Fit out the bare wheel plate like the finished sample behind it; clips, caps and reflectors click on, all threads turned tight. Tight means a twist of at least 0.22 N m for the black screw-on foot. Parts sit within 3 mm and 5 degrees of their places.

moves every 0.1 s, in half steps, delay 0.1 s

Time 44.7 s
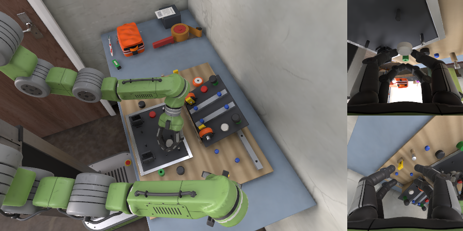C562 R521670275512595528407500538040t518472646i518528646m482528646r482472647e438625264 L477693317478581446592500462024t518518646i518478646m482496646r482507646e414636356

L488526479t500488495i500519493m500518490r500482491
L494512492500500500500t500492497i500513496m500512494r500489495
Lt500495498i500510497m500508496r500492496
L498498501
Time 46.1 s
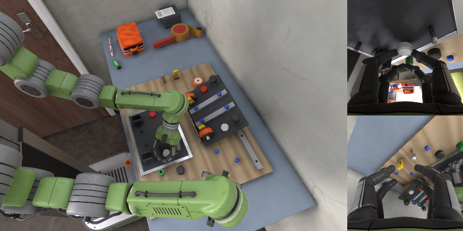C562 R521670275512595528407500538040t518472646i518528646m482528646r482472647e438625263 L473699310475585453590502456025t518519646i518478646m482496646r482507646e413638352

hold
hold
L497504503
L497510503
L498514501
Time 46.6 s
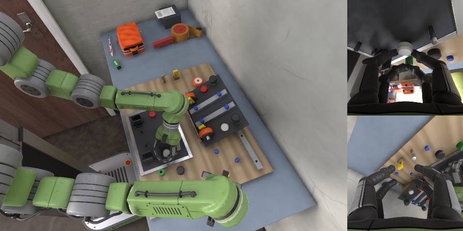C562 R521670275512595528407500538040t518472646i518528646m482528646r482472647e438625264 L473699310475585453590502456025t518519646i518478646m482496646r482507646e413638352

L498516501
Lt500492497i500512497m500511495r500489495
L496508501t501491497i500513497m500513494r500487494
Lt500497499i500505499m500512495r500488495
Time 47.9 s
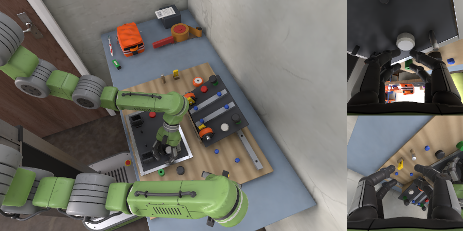C562 R521670275512595528407500538040t518472646i518528646m482528646r482472647e438625264 L473701310475585453590501456019t518517646i518482646m482482647r482518647e413639352

L496504501501500502500
Lt501506502i500498501
Li500498501
hold
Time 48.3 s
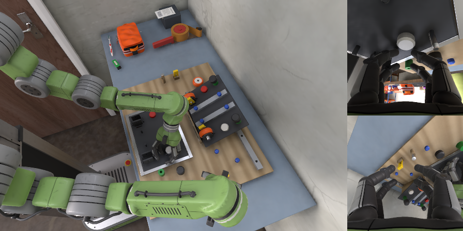C562 R521669275512595528407500538040t518472646i518528646m482528646r482472647e438625263 L473701310475585453590502456025t518520646i518479647m482480647r482520647e413639352

hold
L498484501i500500501
L498464504498504501500t501509501i500497500m500497500r500503500
L505446519494522502500t500509500i500493500m500491500r500508500
L511448535490540503500t499507499i500491499m500489500r500510500
L513474534491540502500t499503499m500492500r500508500
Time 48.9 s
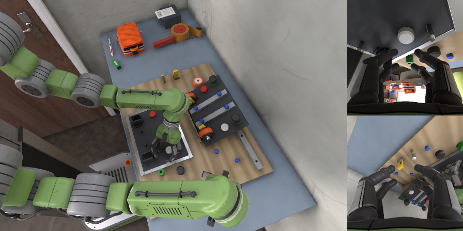C562 R521670275512595528407500538040t518472646i518528646m482528646r482472647e438625264 L473696312472584453587502451037t519528648i518476647m482477647r482523647e415636352

L508506525494526502500
L502516512497512503500
hold
hold
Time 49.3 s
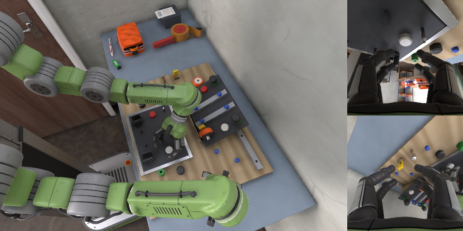C562 R521670275512595528407500538040t518472646i518528646m482528646r482472647e438625264 L476694317461581456576501434047t518531647i518469647m482469647r482531647e424631353

hold
L496498501
hold
hold
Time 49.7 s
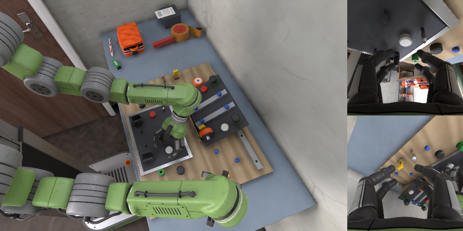C562 R521669275512595528407500538040t518472646i518528646m482528646r482472647e438625264 L475694317461581456575501434047t518531647i518469647m482469647r482531647e424631353

hold
L498516501499502498500t500497500i500503500m500503500r500497500
L498534501m500503499r500496499
L497538503t500493499i500511498m500511498r500489498
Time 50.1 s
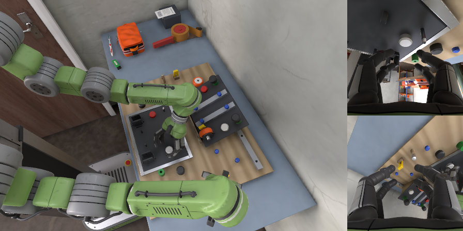C562 R521670275512595528407500538040t518472646i518528646m482528646r482472647e438625264 L476695317461581456575500434046t518531647i518469647m482470647r482530647e424632353

L500528503t500499500i500502500m500502500r500498500
L498516501t500493498i500509498m500509498r500491498
Lt500501500i500497501m500497501r500503501
L496500501
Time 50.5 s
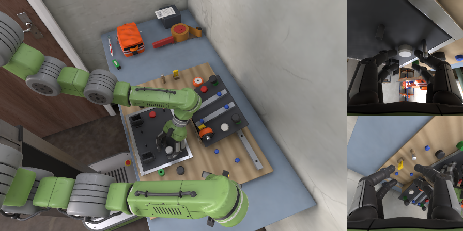C562 R521670275512595528407500538040t518472646i518528646m482528646r482472647e438625264 L476701317461581456575500434031t518524646i518477645m482478645r482522645e425635353

Lt500502501i500500501m500500501r500500501
Lt500501501i500503501m500504501r500496501
Lr500495500
Li500504500m500505500r500495500
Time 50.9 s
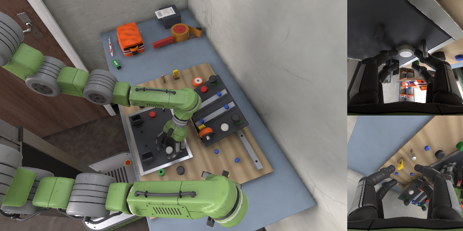C562 R521669275512595528407500538040t518472646i518528646m482528646r482472647e438625264 L476701317461581456575500434034t518527647i518477646m482477647r482523647e425635353

Li500505500m500506500r500494500
Lm500506500
Li500505500m500505500r500495500
Li500505500m500506500r500494500
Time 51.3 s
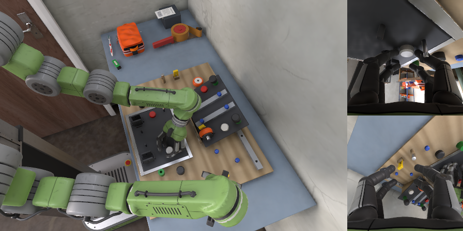C562 R521670275512595528407500538040t518472646i518528646m482528646r482472647e438625264 L476701317461581456575500434031t518527647i518480646m482484647r482516647e425634353

Lm500506500r500494500
Li500500499m500506500r500494500
Li500499500m500506500r500494500
Lm500506500r500494500
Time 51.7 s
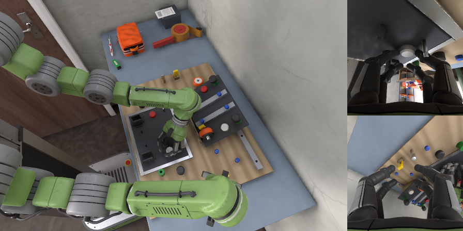C562 R521669275512595528407500538040t518472646i518528646m482528646r482472647e438625264 L476701317461581456575500434030t518527647i518481647m482490647r482510647e425634353

Lt500496499i500505499m500505498r500495498
Lt500490497i500514495m500511493r500489493
Lt500485495i500521492m500518489r500482489
Lt500485495i500521491m500519489r500481489
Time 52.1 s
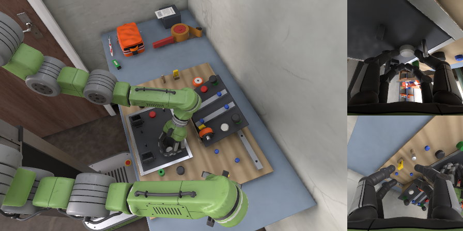C562 R521670275512595528407500538040t518472646i518528646m482528646r482472647e438625263 L476701317461581456575500434027t518525646i518482646m482494646r482506646e425635353

Lt500485495i500521492
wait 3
L497498500
L497490500
L497480500t500487496i500517493m500515492r500485492
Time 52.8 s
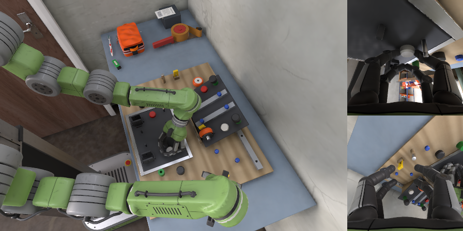C562 R521670275512595528407500538040t518472646i518528646m482528646r482472647e438625264 L476701317461581456575500434026t518525646i518483646m482495645r482505645e425635353

L498466501t500492498i500511497m500509496r500491496
L497462503t500493498i500508497m500507497r500493497
L498470501
Li500509497
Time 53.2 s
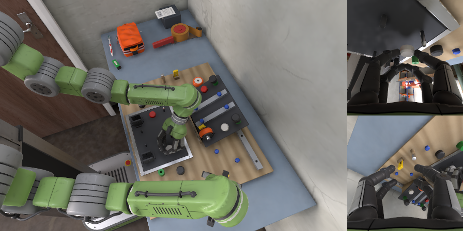C562 R521669275512595528407500538040t518472646i518528646m482528646r482472647e438625264 L476695317462581456575500434027t518525646i518482646m482494645r482506645e424632353

L496498501
hold
hold
L486498486498500501500
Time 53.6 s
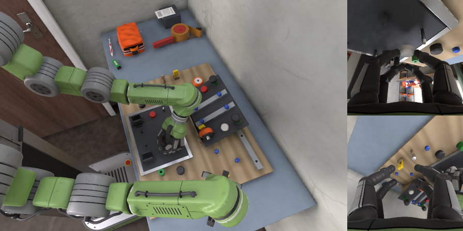C562 R521670275512595528407500538040t518472646i518528646m482528646r482472647e438625264 L476694317461581456575500434027t518525646i518482646m482494645r482506645e424632353

L474500475497500503500
L476512478497500503500
L488522492
L496518498
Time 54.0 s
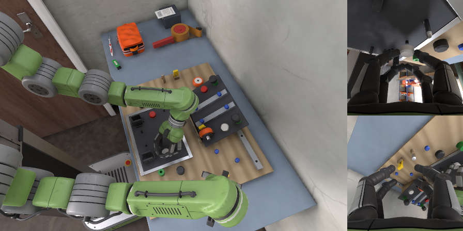C562 R521669275512595528407500538040t518472646i518528646m482528646r482472647e438625264 L472697313460580455575500434027t518525646i518482646m482494645r482506645e422634352

hold
hold
hold
hold
hold
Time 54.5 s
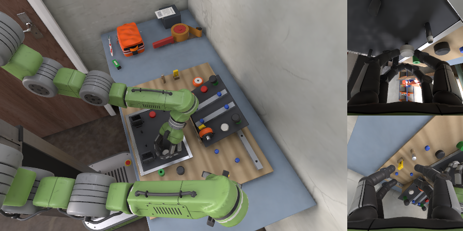C562 R521670275512595528407500538040t518472646i518528646m482528646r482472647e438625264 L472698313460580455575500434027t518525646i518482646m482494645r482506645e422634352

L497504503
L497510503
L498514501
L498514501
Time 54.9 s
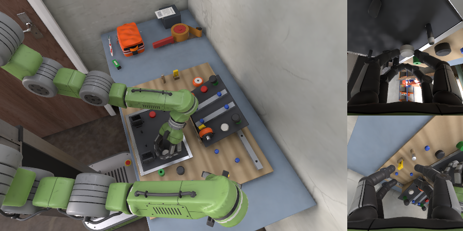C562 R521670275512595528407500538040t518472646i518528646m482528646r482472647e438625264 L472699313460580455575500434027t518525646i518482646m482494645r482506645e422635352

hold
hold
hold
Lt500495499i500508498m500506498r500494498
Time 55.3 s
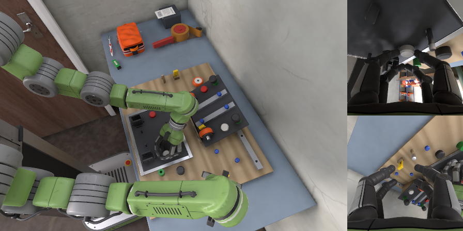C562 R521670275512595528407500538040t518472646i518528646m482528646r482472647e438625264 L472701313460580455575500434027t518525646i518482646m482494645r482506645e422635352

L498500501t500498499i500503499m500502499r500498499
Lt500501500i500499500m500499500r500501500
Lt500501500m500499500r500501500
Lt500502500i500498500m500498500r500502500
Lt500502500i500498500m500498500r500502500
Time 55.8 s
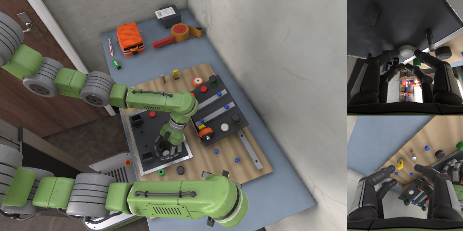C562 R521670275512595528407500538040t518472646i518528646m482528646r482472647e438625264 L472701313460580455575500434032t518528646i518480646m482492646r482508646e422636352

Lt500505500i500494500m500493500r500507500
Lt500506500i500493500m500485500r500515500
Lt500503500i500493500m500483500r500518500
Lt501500500
Lt500497500i500498500m500493500
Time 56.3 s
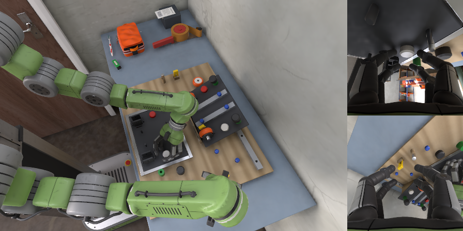C562 R521670275512595528407500538040t518472646i518528646m482528646r482472647e438625264 L472701313460580455575500434043t518533646i518474646m482480646r482520646e422636352

Lt500496500
hold
Lt500498500
hold
L497494503
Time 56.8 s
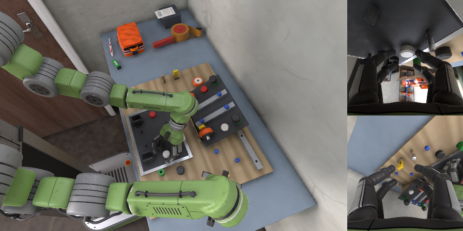C562 R521670275512595528407500538040t518472646i518528646m482528646r482472647e438625264 L472701313460580455575500434040t518528646i518472646m482473646r482528646e422636352

L497476503504494502500
L498458501511484507500t500498500i500502500m500502500r500498500
L498460501523466515500t500495500i500505500m500504500r500496500
L497474503535448523500
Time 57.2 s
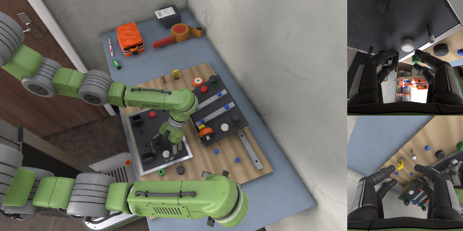C562 R521670275512595528407500538040t518472646i518528646m482528646r482472647e438625264 L472696313461581456580506440038t518527646i518473646m482474646r482527646e421634352

L497488503542436528500t500496500i500504500m500504500r500496500
L500490503543432527500t500496500i500504500m500504500r500496500
L501492504542430522500t500496500i500504500
L499492506541430521500t500496500i500504500m500504500r500496500
